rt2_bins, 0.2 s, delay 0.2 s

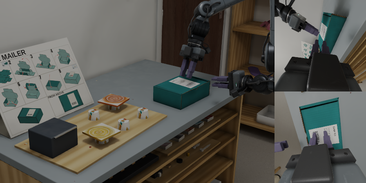R 458 104 950, 0 42 -91, 100 0 0, 24. L 316 95 950, 98 1 -18, -18 0 -98, 14. Base. Camera -528 1560 1548, 61 -70 -36, -75 -66 1

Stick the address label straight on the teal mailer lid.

0 127 128 120 128 128 128 190 128 128 128 128 128 128 216 128 128 128
